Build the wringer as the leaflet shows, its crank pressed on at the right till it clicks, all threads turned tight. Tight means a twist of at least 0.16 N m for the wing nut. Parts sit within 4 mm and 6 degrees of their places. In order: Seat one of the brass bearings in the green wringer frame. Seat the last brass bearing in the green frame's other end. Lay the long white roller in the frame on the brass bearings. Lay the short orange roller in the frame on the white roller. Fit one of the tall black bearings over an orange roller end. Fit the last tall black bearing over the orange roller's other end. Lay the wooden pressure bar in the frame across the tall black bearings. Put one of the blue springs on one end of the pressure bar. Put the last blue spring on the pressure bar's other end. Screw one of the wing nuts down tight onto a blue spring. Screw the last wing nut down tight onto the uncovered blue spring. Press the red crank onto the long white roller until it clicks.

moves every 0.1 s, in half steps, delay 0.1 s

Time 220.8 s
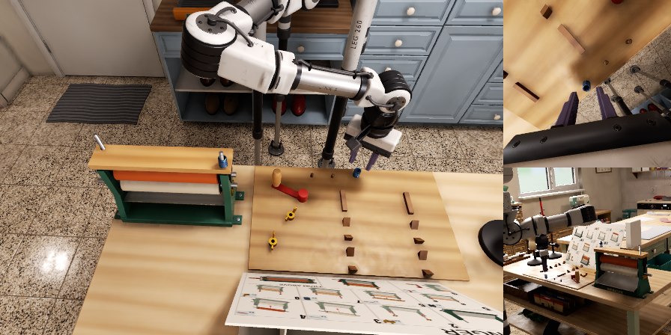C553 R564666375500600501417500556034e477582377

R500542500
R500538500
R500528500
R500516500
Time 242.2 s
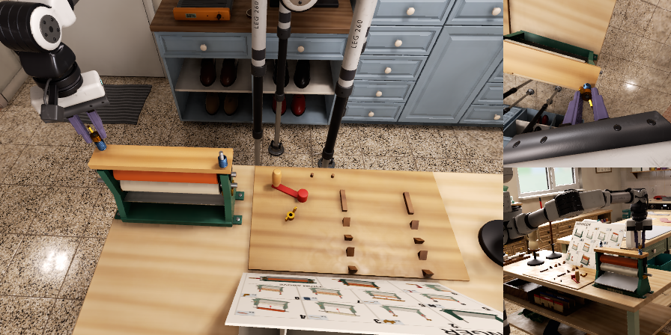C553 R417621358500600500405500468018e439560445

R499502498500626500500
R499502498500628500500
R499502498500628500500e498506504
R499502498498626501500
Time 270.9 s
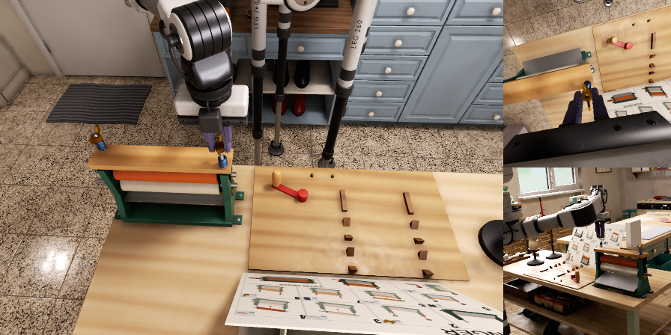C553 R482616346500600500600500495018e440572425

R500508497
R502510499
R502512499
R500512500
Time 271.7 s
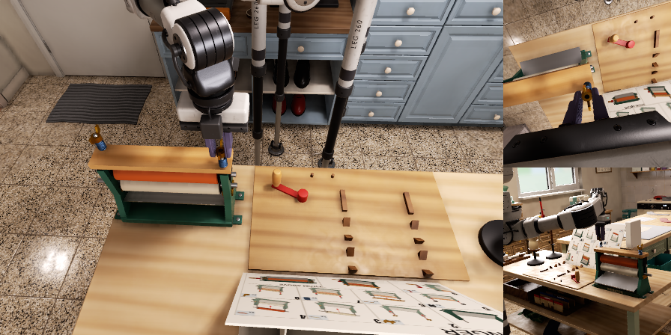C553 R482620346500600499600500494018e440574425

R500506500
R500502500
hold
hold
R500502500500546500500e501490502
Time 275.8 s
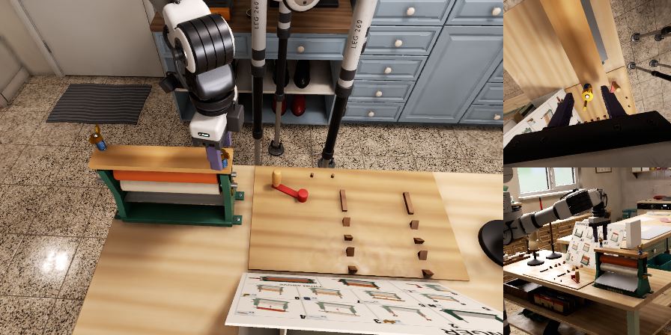C553 R482621346500600499513501599051e442561428

R500502500501384502500
R498500501501384502500
R500500500500384500500e493528495
R500500500500384500500
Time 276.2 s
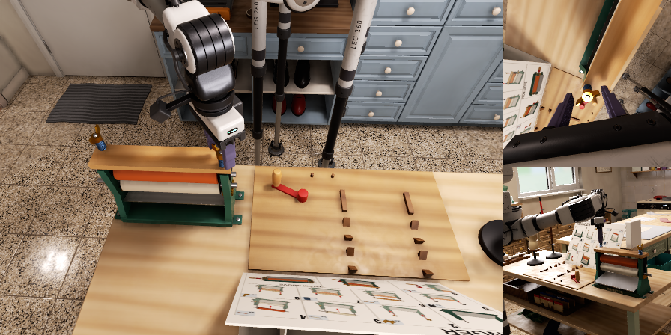C553 R482621346500600500437500577051e441567427

R500500500501384502500e496522495
R500500500501386502500
R500500500500386500500e497520497
R498500501500384500500
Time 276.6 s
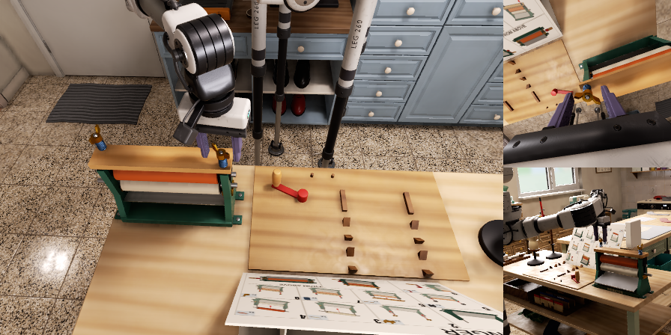C553 R482621346500600500400500507051e440572426

R498500501500384500500e499516496
R500502500501384502500
R500502500500384500500
R500502500500384500500e499520496
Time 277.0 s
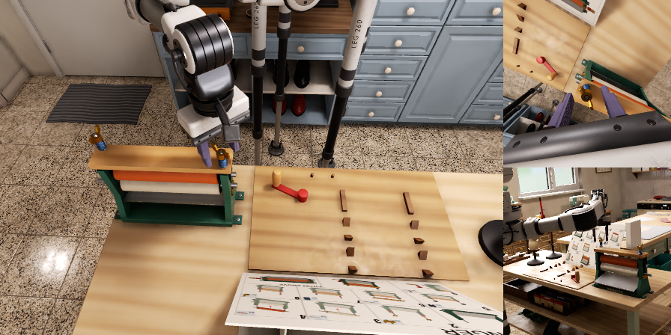C553 R482622346500600500426500433051e439576425

R500500500500392500460
R500500500500430500460
R500500500500472500460
hold
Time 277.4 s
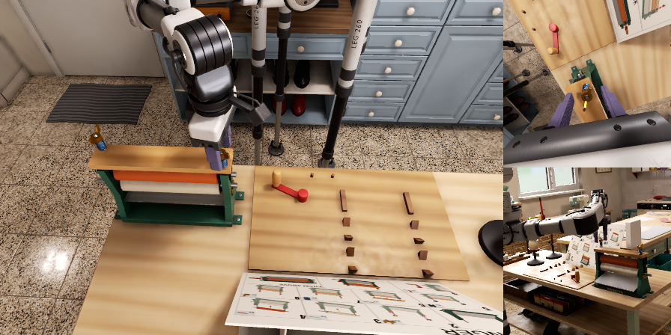C553 R482622346500600500478500402044e439580424

R500500500498500501473
hold
R502500499500500500500
hold
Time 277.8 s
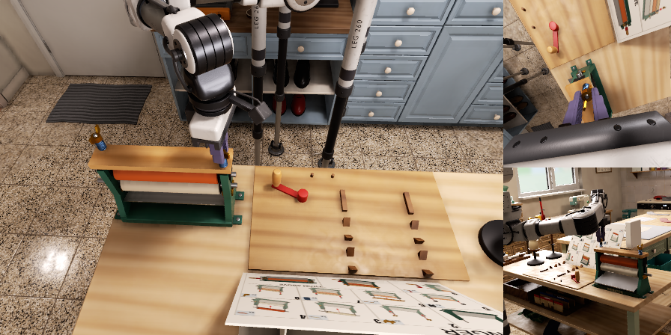C553 R482622346500600499479499402018e439580424

hold
hold
R502500499500544500500e500490503
R502500499500590500500
R502500499500614500500e501478504
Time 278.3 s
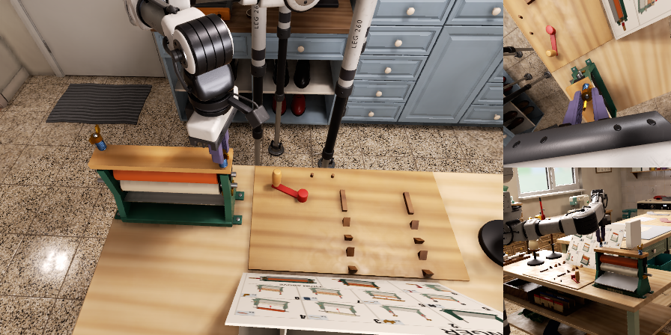C553 R482622346500600500461500408018e439580424

R502500499500616500500
R502500499500618500500e503476503
R500500497499618498500
R500500497499618498500e502476506
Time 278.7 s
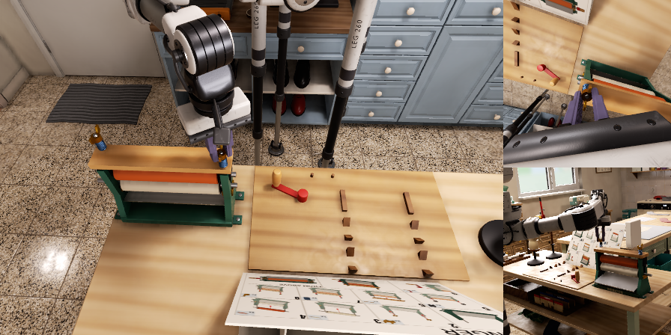C553 R482622346500600500406500465018e440576425

R500500497500618500500
R500500497500618500500e504474505
R500500497499612498500
R500500497497588500500
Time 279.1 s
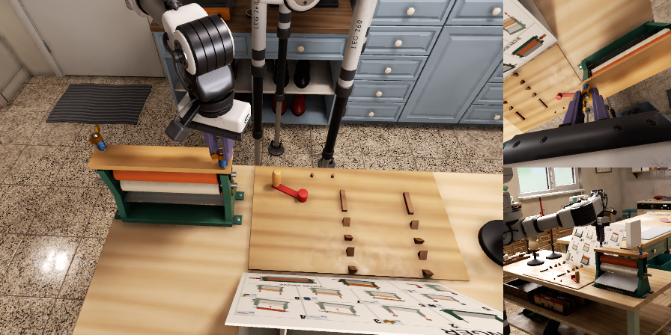C553 R482622346500600500410500543018e440571426

R500500497498560501500e503484503
R500500497500544500500
R499500498500540500500
R499500498500540500500
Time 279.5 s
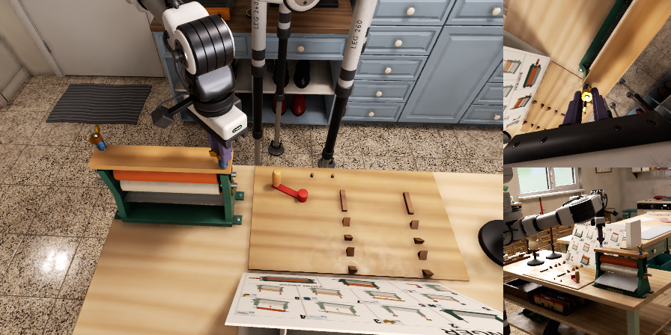C553 R482622346500600500435500576018e441568426

R499500498500544500500e503486503
R500500497498568501500
R500500497498596501500e505472506
R499500498499614498500
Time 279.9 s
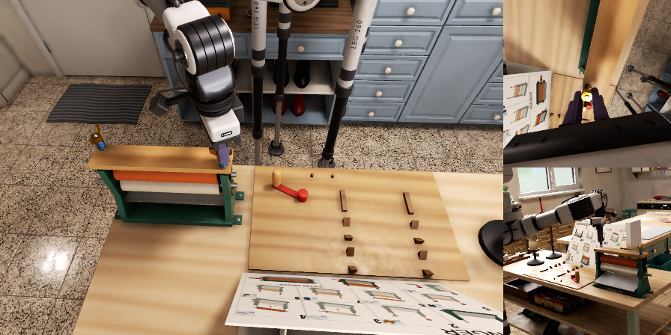C553 R482622346499600500470500595018e441566427

R499500498499618498500e508466506
R499498498500616500500
R499498498498608501533e512462505
R499498498498570501500
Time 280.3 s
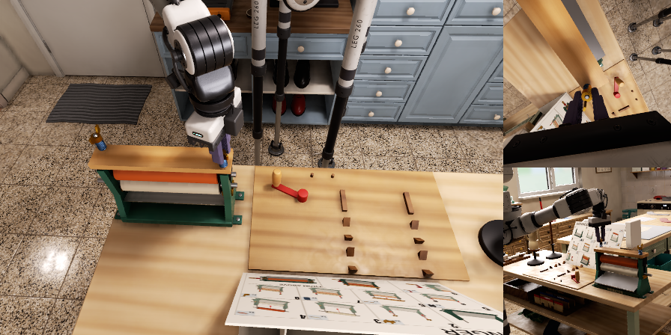C553 R482622346500600500548500588018e443560427

R499498498500530500500
hold
R500500500
hold
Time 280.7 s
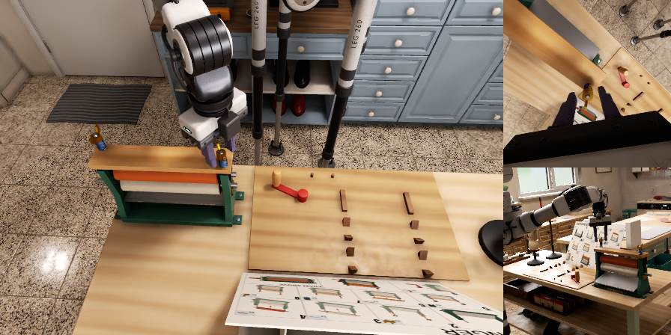C553 R482622346500600500567500575048e444557428

R501500502498490501500
R500500500500450500500
R500500500500406500500e490528498
R500502500500380500500
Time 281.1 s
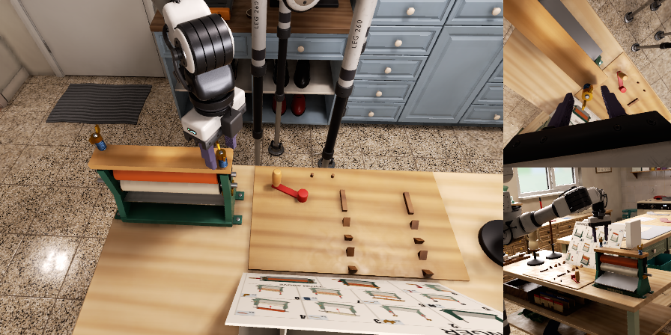C553 R482622346500600500548500587051e443558428

R500500500500374500500e490534495
R500502500501374502500
R500500500501374502500e493528495
R500502500500374500500
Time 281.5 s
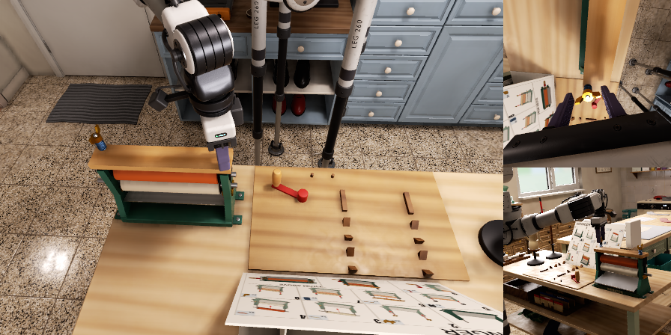C553 R482622346500600500464500593051e441565427

R500500500500374500500e495526497
R500500500500374500500
R498500501501374502500e498522494
R500500500500374500500
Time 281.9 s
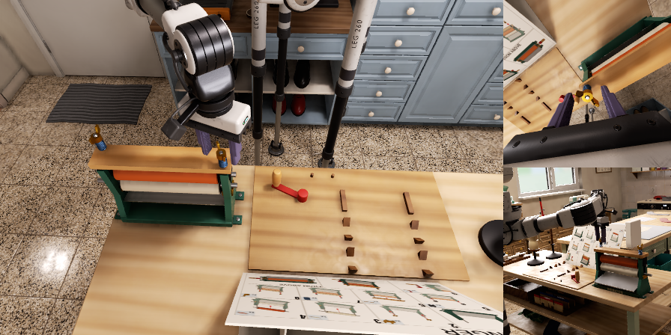C553 R482622346500600500405500531051e440571426

R500500500500374500500e497520497
R500500500500374500500
R500500500501374502500e497520497
R500502500500374500500
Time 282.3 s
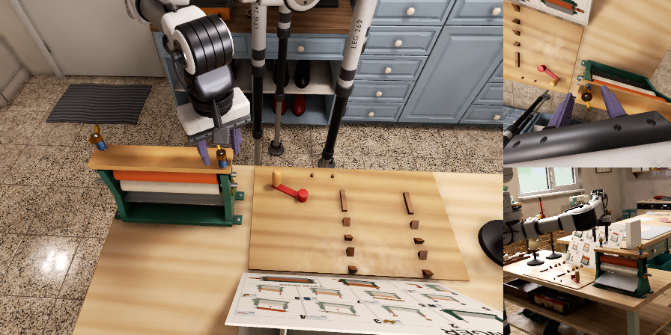C553 R482622346500600500416500446051e440576425

R500500500500374500500e500514494
R500500500500374500500e500492503
R500500500498374501500e501480504
R500500500500374500500
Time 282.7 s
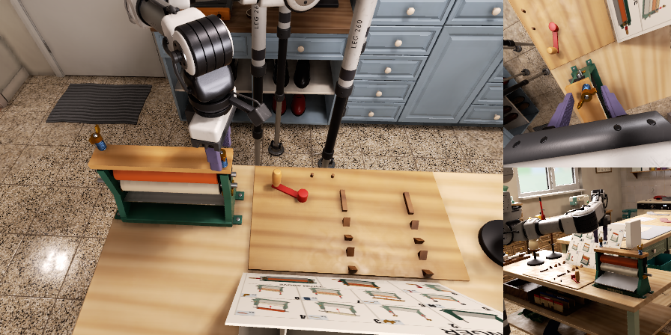C553 R482622346500600500488500401051e439579424

R500500500500374500500e499514498
R500500500500374500500e500508497
R500500500500374500500e500486506
R500500500500374500500e501486502
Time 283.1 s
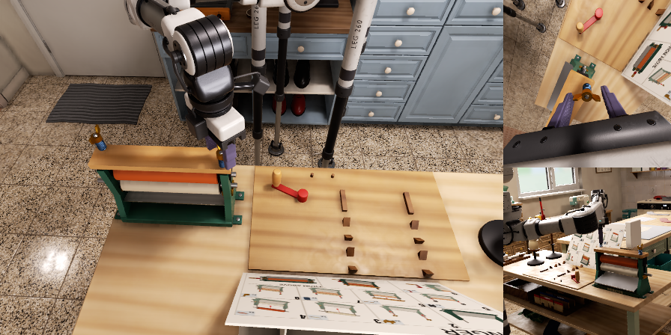C553 R482622346500600500569500428051e439579424

R500500500500374500500
R500500500498374501500e499516498
R500500500500382500460
R500500500500422500460
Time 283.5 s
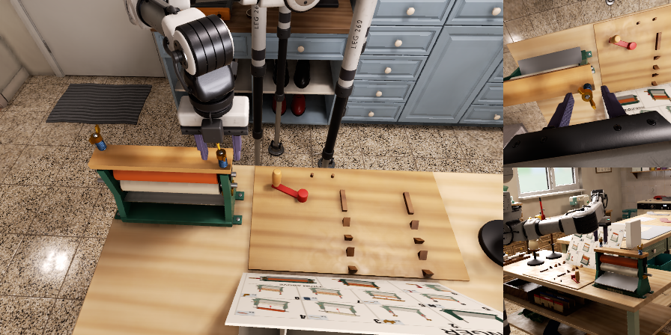C553 R482622346500600499600500508051e439579424

R500500500500468500460
hold
hold
R500500500500500500470
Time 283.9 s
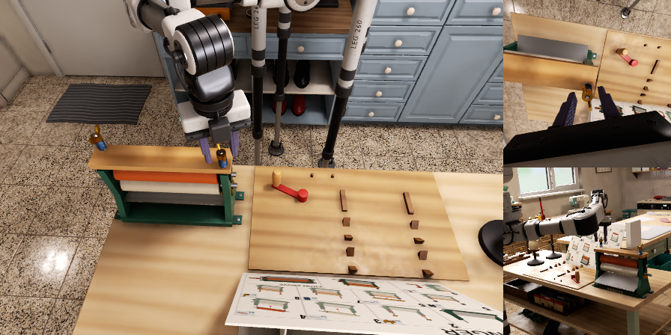C553 R482622346500600500595500531033e439581424

hold
hold
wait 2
R500500500500550500500e501484502
R500500500500598500500
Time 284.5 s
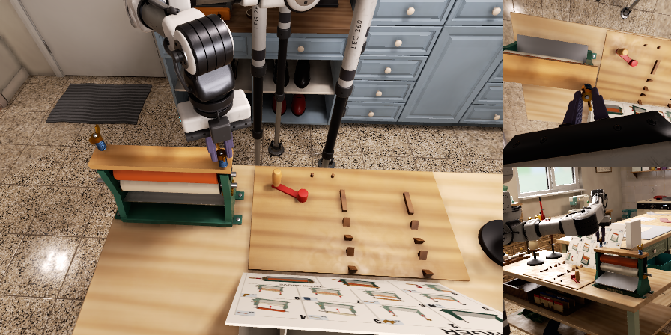C553 R482622346500600500595500531018e439581424

R500500500500624500500e501478504
R500500500500626500500
R500500500500626500500e503476503
R500500500500626500500
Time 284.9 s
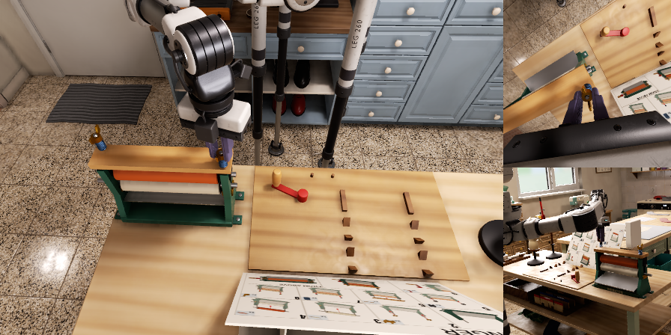C553 R482622346500600500590500457018e439577425

R500500500500626500500e502474506
R500500500500620500500
R500500500500594500500e502478506
R500500500500564500500
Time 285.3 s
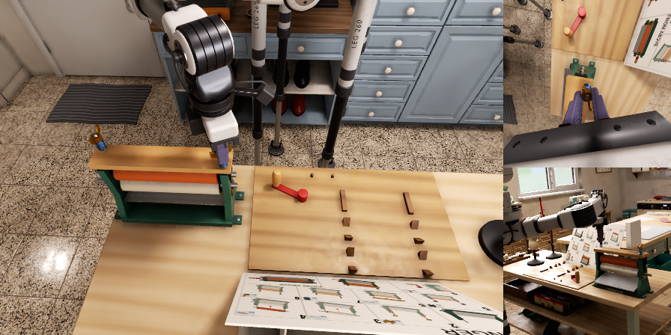C553 R482622346500600500525500403018e440573426

R500500500500546500500
R500500500500542500500
R500500500500542500500e503488500
R502500499500546500500
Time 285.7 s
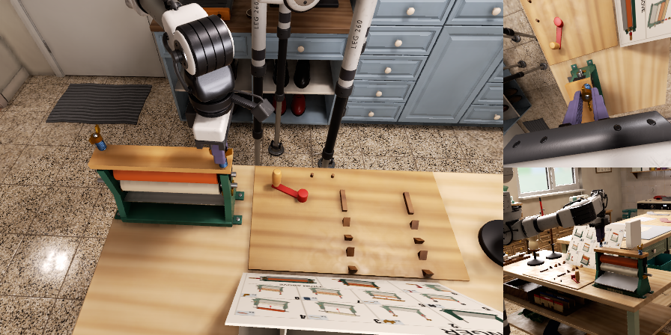C553 R482622346500600500486500401018e440570426

R502500499498574501500e502480506
R502500499497604500500
R502500499499622498500e507470505
R502500499499626498500
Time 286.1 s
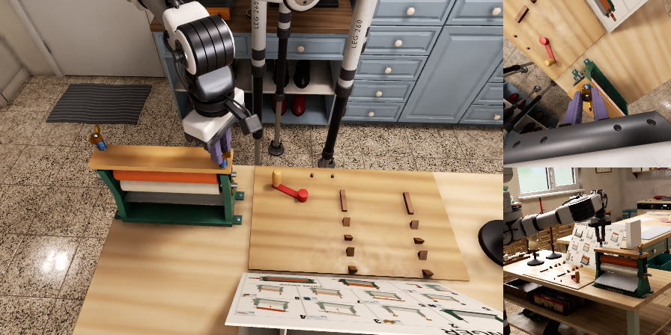C553 R482622346500600500439499420018e441567427

R502500499500626500500e510462505
R502500499500626500500
R502500499500626500500e503492500
R502500499499626498500
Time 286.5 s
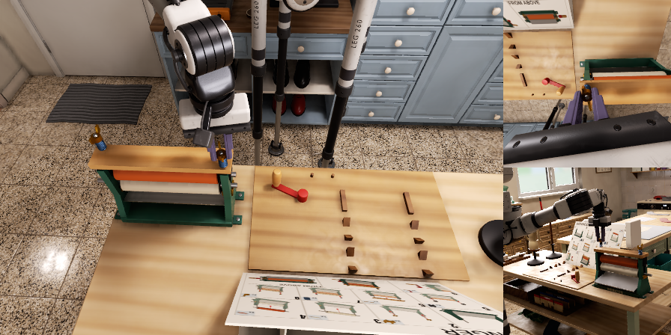C553 R482622346499600500400499496018e443560427

R502500499499626498500e497508500
R502500499499626498500
R502500499499626498500e501496502
R502500499500626500500e497508500
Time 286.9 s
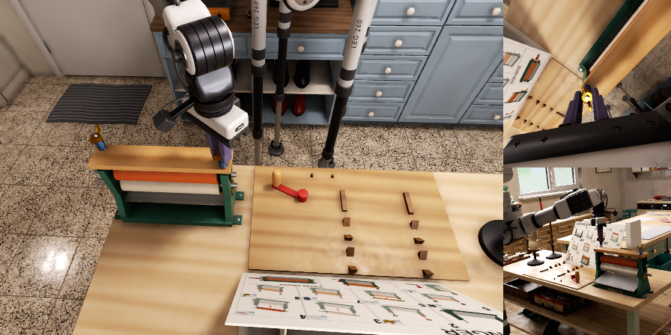C553 R482622346500600500434500575018e443560427

R502500499500626500500
R502500499499626498500e498504501
R502500499497626500500e500502500
R500500497499618498533
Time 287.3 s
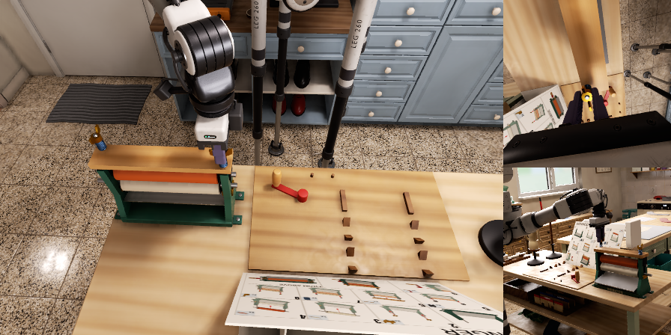C553 R482622346500600500516500599018e443560427

R502500499500578500500
hold
hold
hold
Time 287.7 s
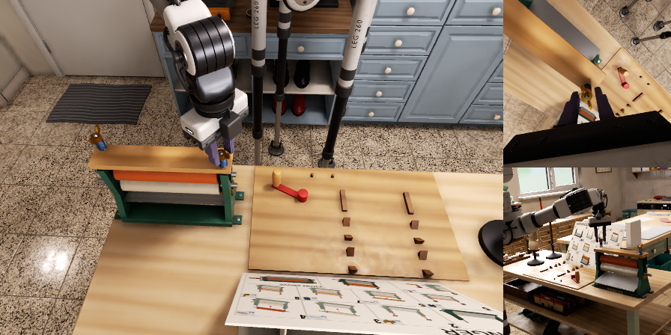C553 R482622346500600500566500575036e443560427

hold
R500500500500492500500
R499500498500452500500
R499500498500406500500e492524499
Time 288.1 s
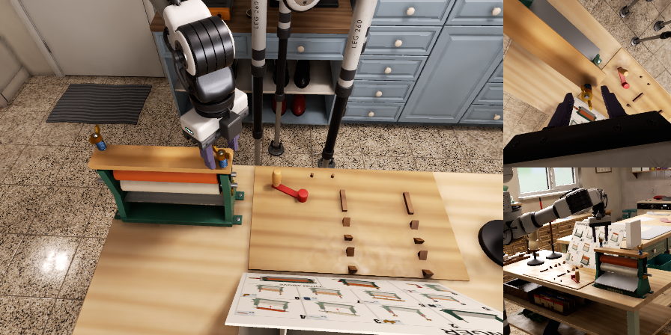C553 R482622346500600500565500576051e443560427

R498500501500380500500
R498500501500374500500e492530499
R500502500500374500500
R500502500500374500500e495526497
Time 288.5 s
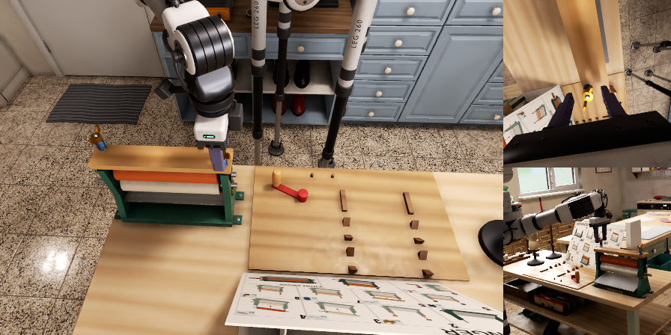C553 R482622346500600500496500600051e441566427

R501500502500374500500
R500500500500374500500
R500500500501374502500e496528493
R500500500501374502500e499518493
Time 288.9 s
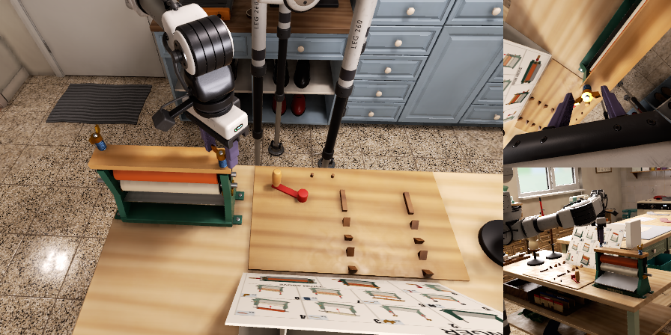C553 R482622346500600499420501560051e440572426

R500500500500374500500
R500500500500374500500e497522497
R500500500500374500500
R500500500500374500500e499518496
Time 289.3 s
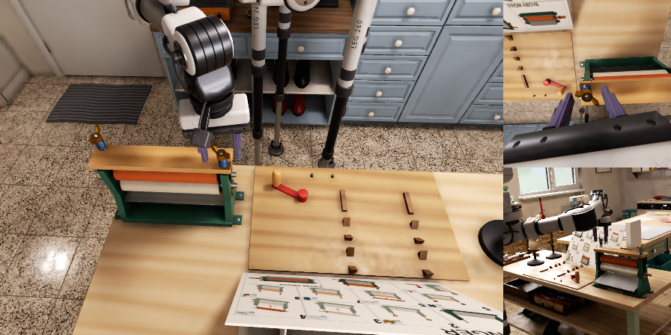C553 R482622346500600500403500477051e439577425

R500502500500374500500
R500500500498374501500e501488502
R500500500498374501500e503476503
R498498501501374502500
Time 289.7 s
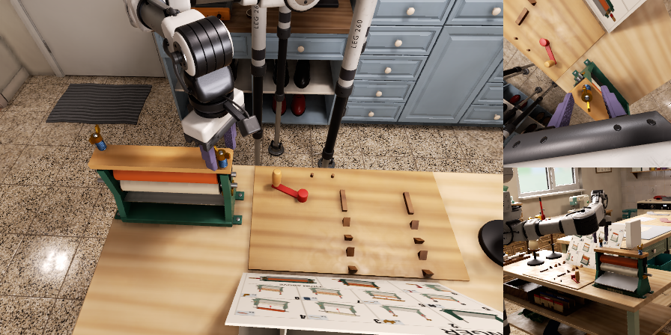C553 R482622346500600500457500410051e439579424

R500500500500374500500e499514498
R500502500500374500500
R500500500500374500500e501486502
R500500500500372500500e503480500
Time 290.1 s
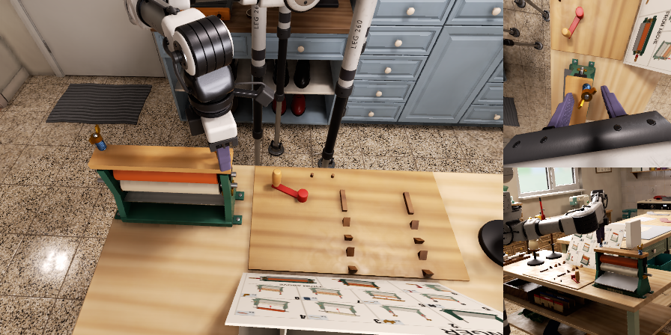C553 R482622346500600500542500409051e439580424

R500498500500374500500
R500502500500374500500e497520500
R500502500500374500500
R500500500500382500460e499516498
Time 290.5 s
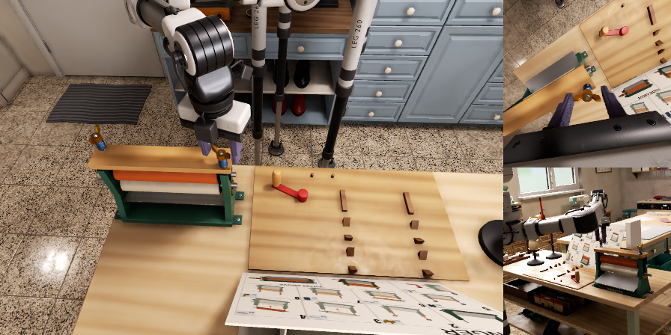C553 R482622346500600500597500475051e439579424

R500500500500422500460
R500500500500468500460
R500500500
R500500500500500500470
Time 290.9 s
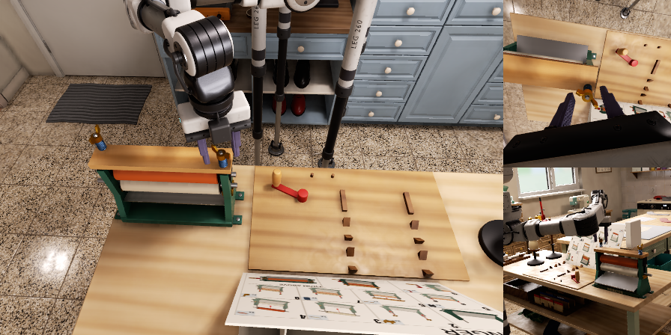C553 R482622346500600500595500531040e439582424

hold
hold
hold
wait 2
R500500500500548500500e500490503
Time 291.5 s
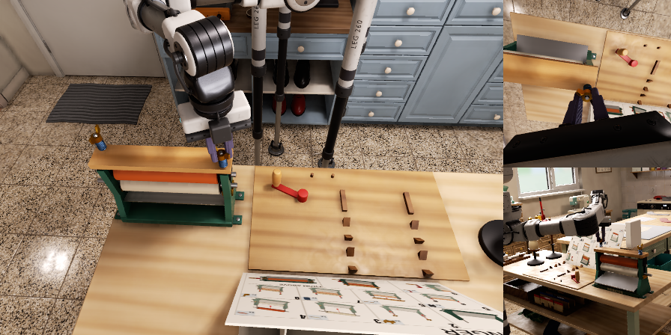C553 R482622346500600500595500531018e439582424

R500500500500596500500
R500500500498622501500e500484506
R500500500500624500500e501480504
R500500500500624500500
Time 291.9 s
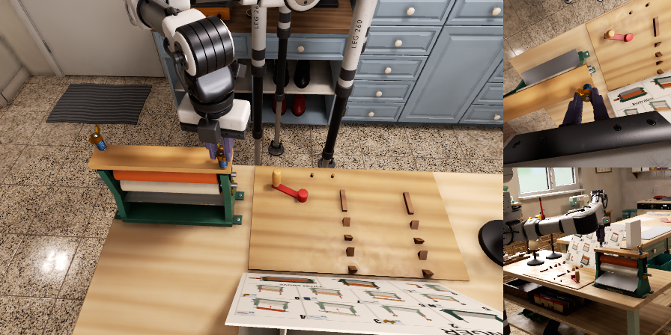C553 R482622346500600500595500468018e439580424

R500500500500622500500e503476503
R500500500500622500500
R500500500500624500500e502474506
R500500500500624500500
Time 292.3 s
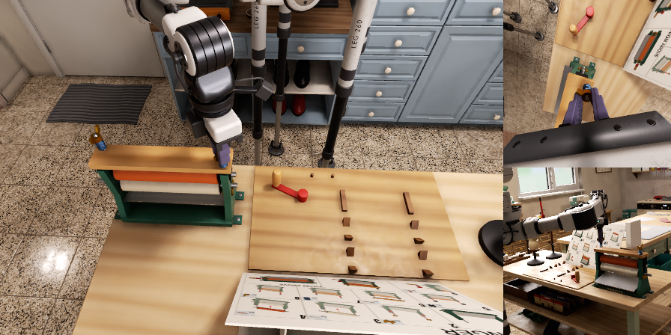C553 R482622346500600500538500407018e440575425

R500500500500624500500e504474505
R500500500500624500500
R502500499500624500500e505470503
R502500499500622500500
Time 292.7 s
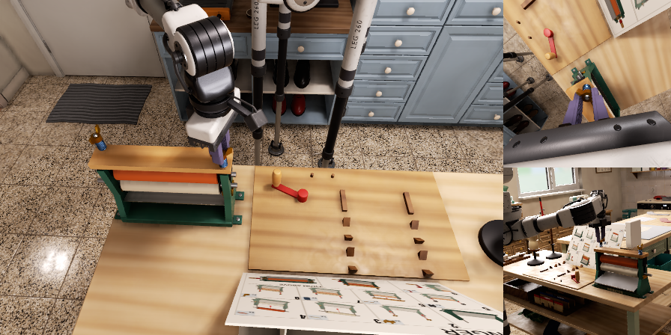C553 R482622346500600500454500411018e440571426

R502500499500622500500e507468505
R500500497500624500500
R500498497500622500500e508466506
R500498497498608501500
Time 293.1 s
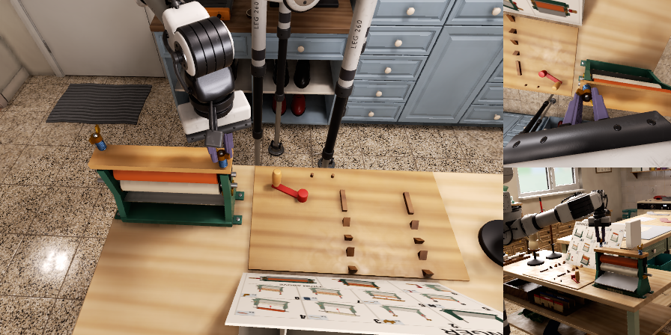C553 R482622346500600500402500478018e441565427

R500498497498592501500
R500498497499572498500e498504501
R500498497499558498500e496514498
R500498497498544501500
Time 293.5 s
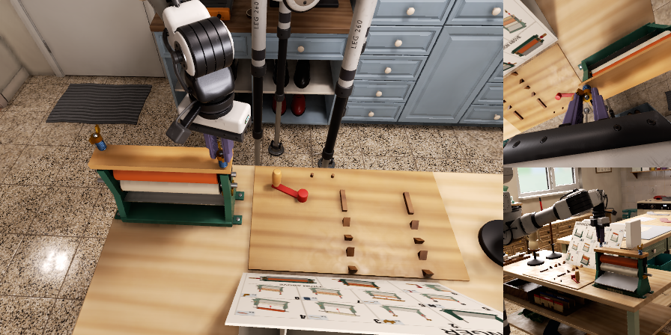C553 R482622346500600500407500537018e442561427

R500498497498534501500
R500498497500528500500
R500498497500522500500
R500498497498514501500
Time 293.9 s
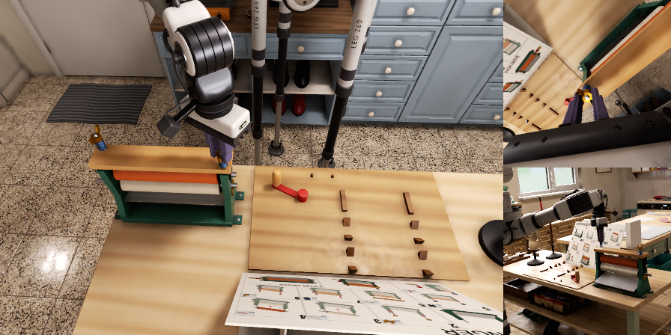C553 R482622346500600500418500557018e442562427

hold
hold
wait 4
R500498497499500498515
hold
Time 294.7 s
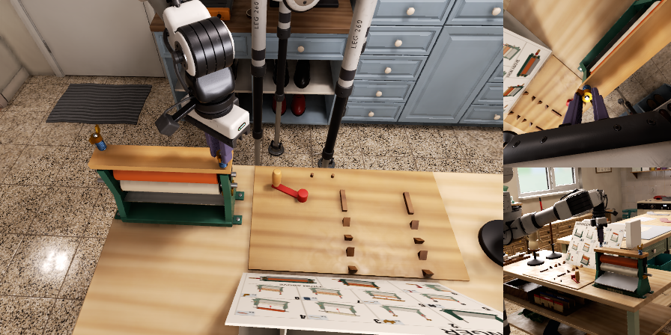C553 R482622346500600500420500560018e442561427

hold
R500498497498500501500
hold
hold
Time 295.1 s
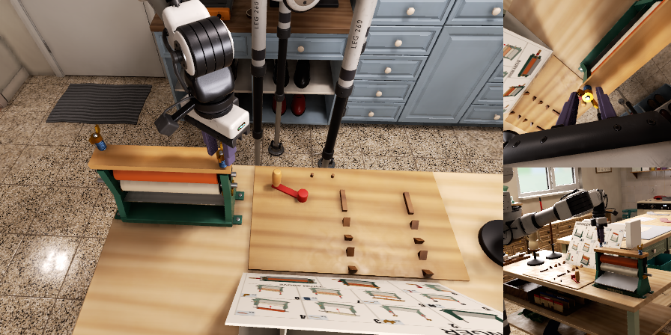C553 R482622346500600500420500560033e442561427

hold
hold
R500486500
R504470502498500501511
R526456506491498508500e501492504
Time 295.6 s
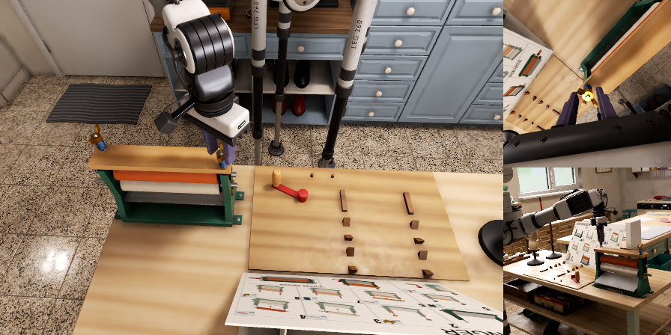C553 R482620346500600499420500560033e442561427

R554456511482496513500e501492504
R580476516472494519500e500502497
R592500518467494523500e503506485
R591534517466494522500e508506472
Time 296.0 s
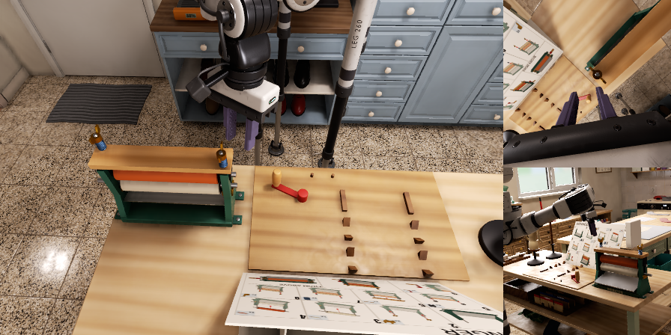C553 R494614348489598485418500558033e443560428

R583556513469494519500
R573572514475496517500
R566582512478496514500
R556590510479496513500
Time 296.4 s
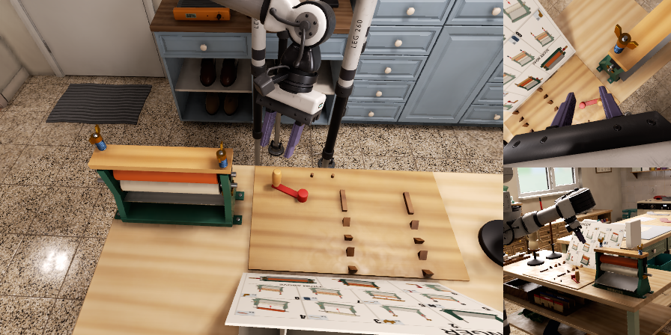C553 R510626352477591465416500555044e445560420

R550596509481496511500e537530421
R549596511481496511500e542538414
R548596509481496511500e551552409
R543594508479496513500e560558407
